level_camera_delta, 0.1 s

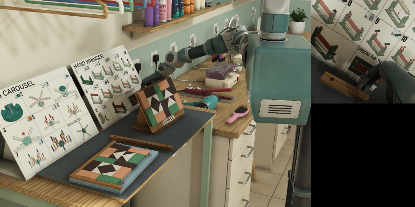R -25 675 1917, -8 99 -13, -90 -2 43, 13, tips 15 32 124, 24 60 126, 7 60 125, -9 41 57, -21 40 52. Base. Camera 1609, 0 34 94, 100 -1 0

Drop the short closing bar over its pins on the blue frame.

R477474468500489500487t502512496i499493498m500494498r499501499l500500500 B500500500
